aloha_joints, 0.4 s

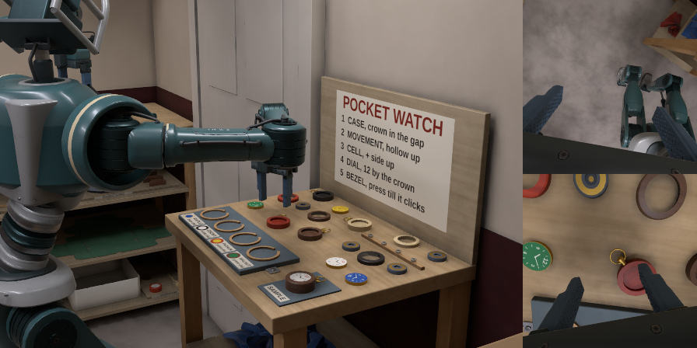R joints 86 38 -89 91 -93 89 -132, 506 -182 54, 0 -1 -100, 8 -100 1, 68. L joints 13 115 23 125 -48 102 -138, 264 322 289, 0 0 -100, 0 -100 0, 110. Torso joints 368. Base. Camera -551 -1231 564, 67 69 -29, 72 -70 -1
[0.221, 2.014, 0.396, 2.183, -0.840, 1.775, -2.410, 1.00, 1.508, 0.669, -1.548, 1.581, -1.628, 1.558, -2.308, 0.61, 0.368, 0.000, 0.000, 0.000]

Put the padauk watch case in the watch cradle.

[0.221, 2.017, 0.397, 2.184, -0.837, 1.774, -2.408, 1.00, 1.509, 0.719, -1.546, 1.633, -1.627, 1.559, -2.306, 0.61, 0.368, 0.000, 0.000, 0.000]
